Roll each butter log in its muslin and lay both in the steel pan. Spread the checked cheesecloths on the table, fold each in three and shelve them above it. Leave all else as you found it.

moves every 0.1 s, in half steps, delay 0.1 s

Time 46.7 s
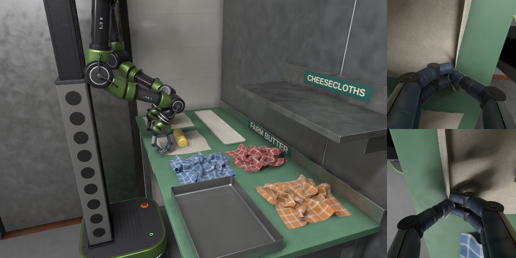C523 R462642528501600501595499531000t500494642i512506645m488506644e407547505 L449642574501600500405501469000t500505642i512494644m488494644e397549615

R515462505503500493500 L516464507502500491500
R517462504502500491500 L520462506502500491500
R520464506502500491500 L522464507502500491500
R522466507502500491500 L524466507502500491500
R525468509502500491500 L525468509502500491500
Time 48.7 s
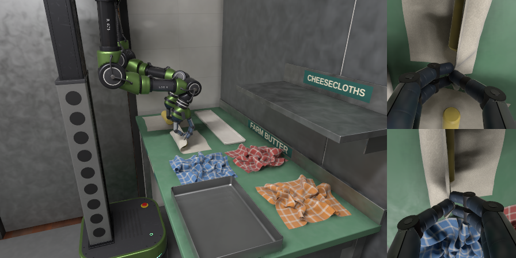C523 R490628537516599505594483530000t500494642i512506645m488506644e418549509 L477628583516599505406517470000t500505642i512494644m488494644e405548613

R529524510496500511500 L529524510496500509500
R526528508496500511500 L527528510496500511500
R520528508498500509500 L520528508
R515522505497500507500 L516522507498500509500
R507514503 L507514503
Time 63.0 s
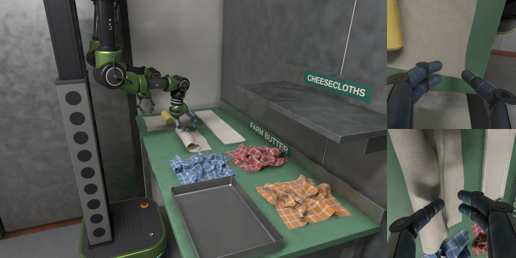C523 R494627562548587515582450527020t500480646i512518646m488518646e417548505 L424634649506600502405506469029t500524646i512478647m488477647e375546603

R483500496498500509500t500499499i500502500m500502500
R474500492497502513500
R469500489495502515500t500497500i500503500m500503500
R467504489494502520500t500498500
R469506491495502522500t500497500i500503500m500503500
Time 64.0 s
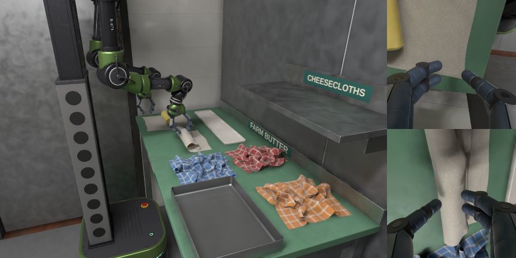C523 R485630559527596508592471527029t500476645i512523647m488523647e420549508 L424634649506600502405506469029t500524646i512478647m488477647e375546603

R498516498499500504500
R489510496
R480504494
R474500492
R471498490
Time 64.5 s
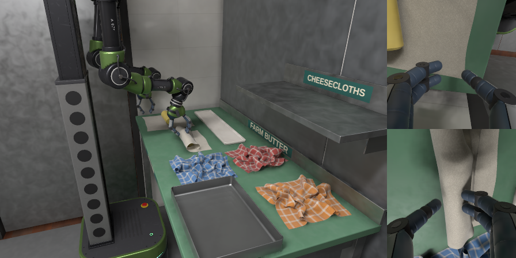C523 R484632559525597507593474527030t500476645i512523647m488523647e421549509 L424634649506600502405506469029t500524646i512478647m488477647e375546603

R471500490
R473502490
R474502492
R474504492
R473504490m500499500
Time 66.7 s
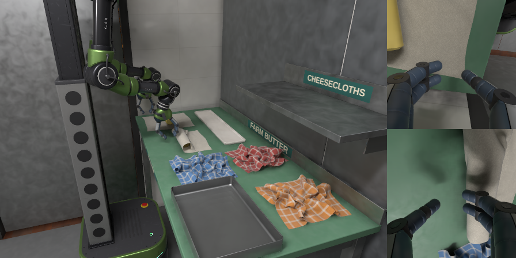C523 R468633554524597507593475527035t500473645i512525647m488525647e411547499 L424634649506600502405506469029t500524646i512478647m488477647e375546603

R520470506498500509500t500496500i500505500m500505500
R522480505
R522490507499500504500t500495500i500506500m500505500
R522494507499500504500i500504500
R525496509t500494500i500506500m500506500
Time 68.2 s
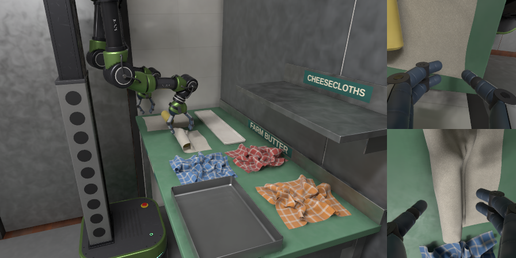C523 R484629559513599504595487528075t500453645i512546647m488546647e425549512 L424634649506600502405506469029t500524646i512478647m488477647e375546603

R513546503495500513500t500498500m500502500
R507548503496500511500
R502546502498500511500
R500540500
R498530498499500506500
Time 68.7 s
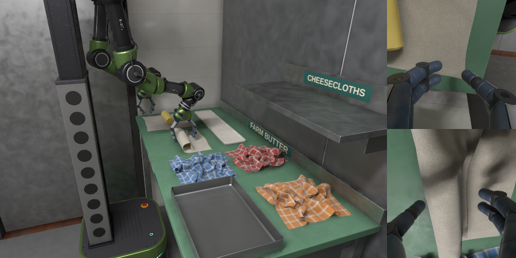C523 R486639559504600501596496528080t500451646i512548647m488548647e435548518 L424634649506600502405506469029t500524646i512478647m488477647e375546603

R498518498
hold
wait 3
R498498498t500502500i500498500m500499500
Rt500506500i500496500m500496500
R495500497t500501500i500499500m500499500
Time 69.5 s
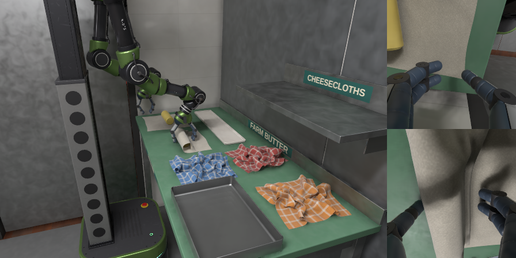C523 R486642559502600501596498528080t500451646i512548647m488548647e438548520 L424634649506600502405506469029t500524646i512478647m488477647e375546603

R493500497t500504500i500496500m500496500
hold
Ri500498500m500498500
R496498499t500507500i500495500m500495500
R495498497t500505500i500495500m500495500
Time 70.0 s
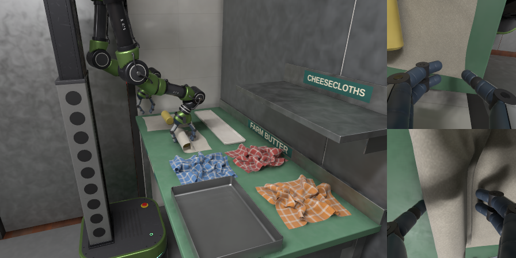C523 R485642559502600501596498528071t500456646i512544647m488544647e437548520 L424634649506600502405506469029t500524646i512478647m488477647e375546603

R493498497i500495500m500495500
Rt500502500i500498500m500498500
R494500499t500506499i500496499m500496499
Rt500504500i500495500m500495500
R495500497i500495500m500495500
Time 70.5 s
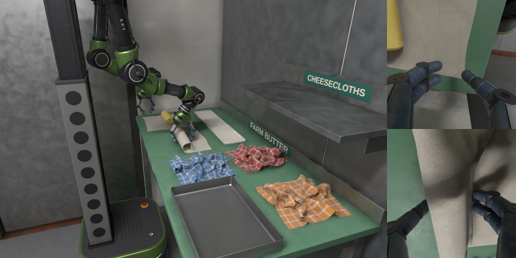C523 R484642559502600501596498528059t500462645i512539646m488539647e436548520 L424634649506600502405506469029t500524646i512478647m488477647e375546603

R495500497t500503500i500498500m500498500
R495498497t500507499i500496500m500496500
R496498499t500510498i500493499m500493499
R496498499t500509498i500493499m500493499
Rt500507499i500493499m500494499
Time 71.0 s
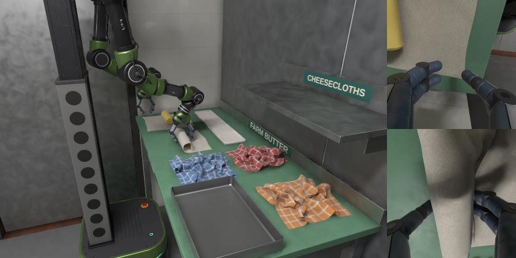C523 R484642559502600501596498528045t500470645i512533646m488533646e436548519 L424634649506600502405506469029t500524646i512478647m488477647e375546603

Rt500501500i500498500m500499500
Rt500500501i500499500
hold
hold
hold
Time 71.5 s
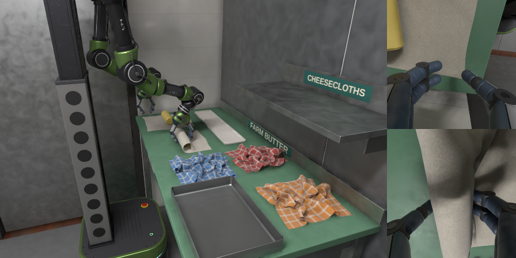C523 R484642559502600501596498528046t500469645i512533646m488532646e436548519 L424634649506600502405506469029t500524646i512478647m488477647e375546603

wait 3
Rt500499500m500500501
R497498497t500496500i500502500m500503500
Rt500492500i500505500m500505500
Rt500492500i500506500m500506500
Rt500494500
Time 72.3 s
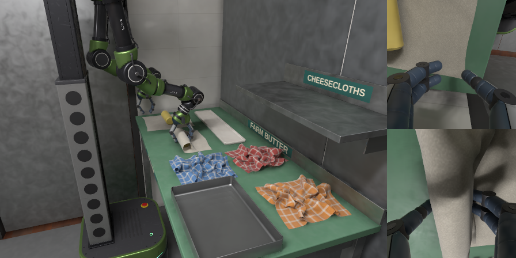C523 R483642558502600501596498528051t500466646i512534646m488535647e435548519 L424634649506600502405506469029t500524646i512478647m488477647e375546603

R500500500
hold
hold
hold
hold
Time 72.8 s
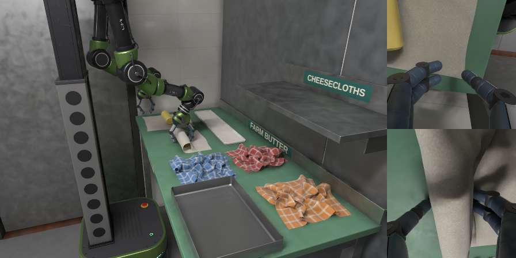C523 R484642558502600501596498528061t500460646i512538646m488539647e436548519 L424634649506600502405506469029t500524646i512478647m488477647e375546603

R498490498500500498500
R498480498501500496500
R498466498502500491500
R498458498504500489500t500501500i500499500m500499500
R496456499503500487500
R495456497505500485500t500504500i500497500m500496500
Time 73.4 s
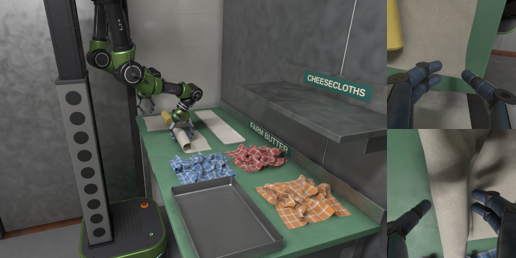C523 R484637558505600502596494528061t500460646i512538646m488539647e432549516 L424634649506600502405506469029t500524646i512478647m488477647e375546603

R489458496505500485500t500506499i500496500m500495499
R484460493505500485500t500503500i500497500m500497500
R478470493505500485500t500504500i500497500m500497500
R472480492505500485500t500512498i500491499m500491499
R462492488503500487500t500504500i500495500m500495500
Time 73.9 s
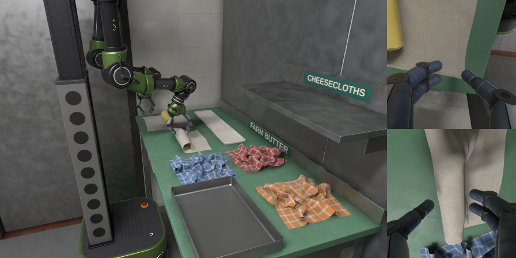C523 R482629558516599505595483528052t500465645i512535646m488534647e422549510 L424634649506600502405506469029t500524646i512478647m488477647e375546603

R453498484504500489500t500504500i500496500m500495500
R451504482502500491500t500501500m500499500
R451508482502500491500t500508498i500494499m500494499
R460516486t500502500i500497500m500497500
R469522491503500495500t500502501i500496500m500496500
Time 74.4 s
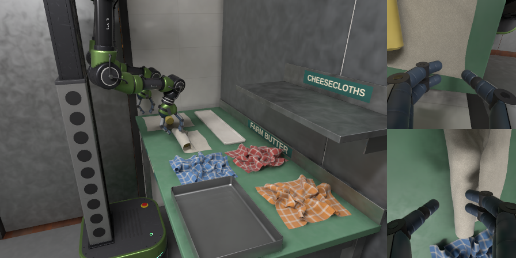C523 R473628555525597507593475527037t500474644i512528646m488527646e413547501 L424634649506600502405506469029t500524646i512478647m488477647e375546603

R483526496t500500501i500499500m500499500
R489526498t500508498i500494499m500494499
R496518501500500500500t500501501i500498501m500499501
R498510500t500504499i500497500m500497500
Rt500496502i500501501m500501501
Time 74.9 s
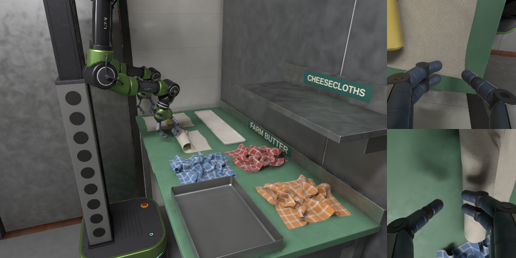C523 R469633554527596508592472527025t500479644i512522646m488522646e411547498 L424634649506600502405506469029t500524646i512478647m488477647e375546603

hold
Rt500497501
hold
R502500500
R507504503
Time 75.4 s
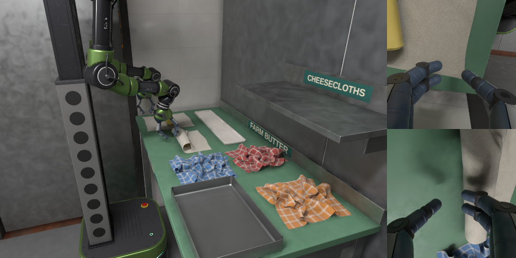C523 R469634554527596508592472527029t500476646i512523647m488522647e411547499 L424634649506600502405506469029t500524646i512478647m488477647e375546603

R511508504
R513510505
R515506505
R518498506
R520494506
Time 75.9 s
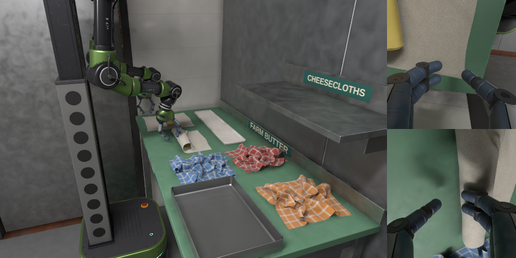C523 R472635555526596508592472527029t500476646i512523647m488522647e413547501 L424634649506600502405506469029t500524646i512478647m488477647e375546603

R522490505
R522490507m500501500
R524492507
R525492509
R524492507
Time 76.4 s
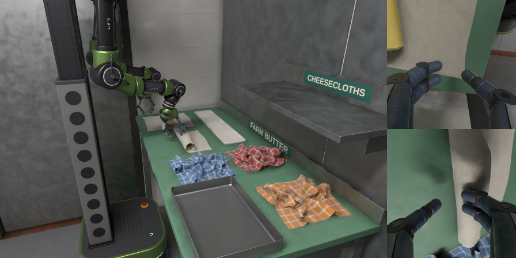C523 R477634556526596508592472527030t500476646i512523647m488523647e415548503 L424634649506600502405506469029t500524646i512478647m488477647e375546603

R525494509
R526494508
R526496508
R526496508
R526498508
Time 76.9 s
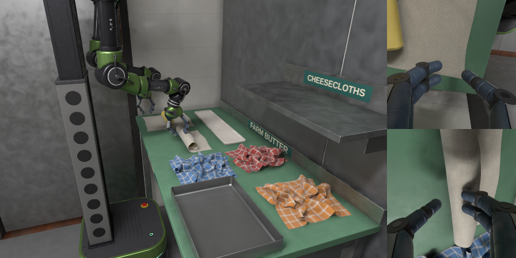C523 R482632558527596508592472527030t500476646i512523647m488523646e419548507 L424634649506600502405506469029t500524646i512478647m488477647e375546603

R525500509
R526500508
R526502508
R526504506
R525504509
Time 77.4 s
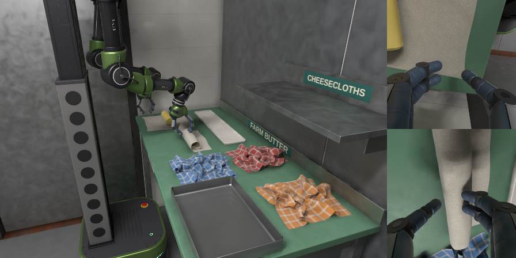C523 R488632560527596508592472527030t500476646i512523647m488523646e423549510 L424634649506600502405506469029t500524646i512478647m488477647e375546603

R524506507
R524506507
R524502507
R524496505i500499500
R524490505
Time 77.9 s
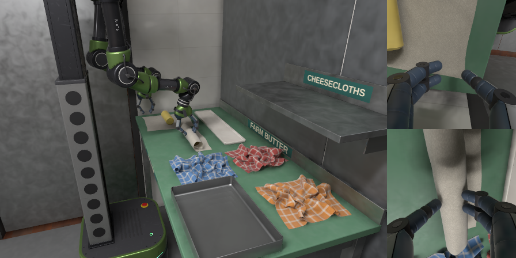C523 R494633562527596508592472527030t500476646i512523647m488524647e428549514 L424634649506600502405506469029t500524646i512478647m488477647e375546603

R524486505
R524486507
R526488508
R526488508
R524490507
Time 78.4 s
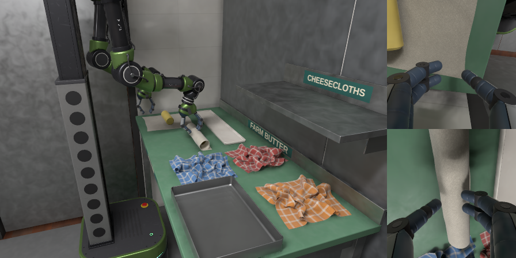C523 R499630563527596508592472527030t500476646i512523647m488523647e432549516 L424634649506600502405506469029t500524646i512478647m488477647e375546603

R526490508
R526490508
R526492508
R526492508
R526496508
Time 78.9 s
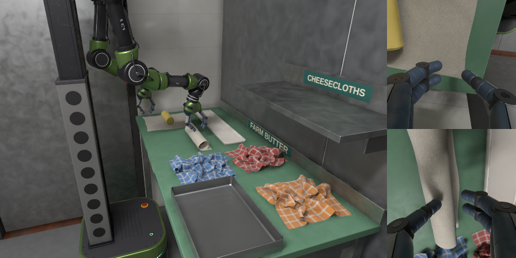C523 R505628565526596508592473527030t500476646i512523647m488523647e436548519 L424634649506600502405506469029t500524646i512478647m488477647e375546603

R529496510
R529498510
R529498510
R528500508
R526502508
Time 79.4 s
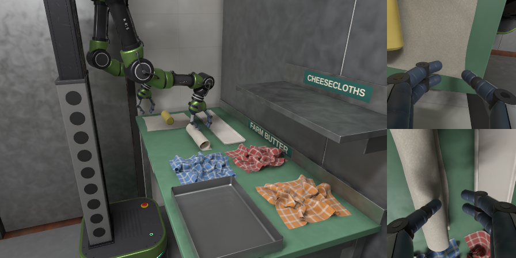C523 R512628567526596508592472527030t500476646i512523647m488523647e442547523 L424634649506600502405506469029t500524646i512478647m488477647e375546603

R526502508
R526504508
R528504508
R526506508
R522504505
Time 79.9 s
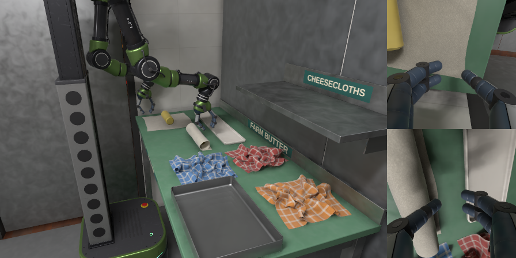C523 R518629569526596508592472527030t500476646i512523647m488523647e448545526 L424634649506600502405506469029t500524646i512478647m488477647e375546603

hold
hold
hold
hold
R491492498502500498500
R485484495501500496500
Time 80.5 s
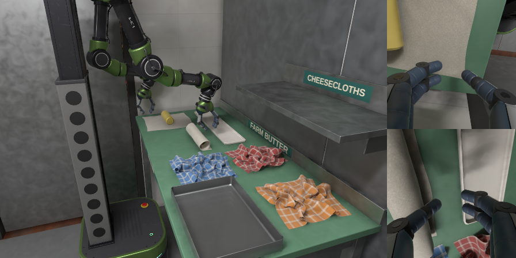C523 R520630570526596508592472527030t500476646i512523647m488523647e451544528 L424634649506600502405506469029t500524646i512478647m488477647e374546603

R472476492502500491500
R464472487504500489500
R453478484504500489500
R451486482504500489500
R449494483504500489500
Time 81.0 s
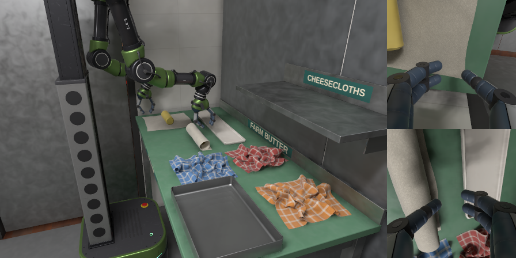C523 R515625568532594509591467526030t500476646i512523647m488523647e442547523 L424634649506600502405506469029t500524646i512478647m488477647e375546603

R449498483504500489500
R449502483502500491500
R451506484503500493500
R460512488
R472518492
